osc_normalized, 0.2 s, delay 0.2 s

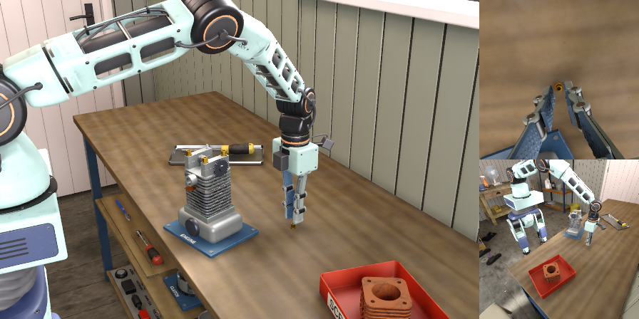R 618 160 41, 0 0 -100, 20 -98 0, 18. Base. Camera 97 -823 680, 33 85 -41, 93 -38 -3

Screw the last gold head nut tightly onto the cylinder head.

[0.001, -0.001, -0.042, 0.000, 0.000, 0.000, 0.74, 0.000, 0.000, 0.000]
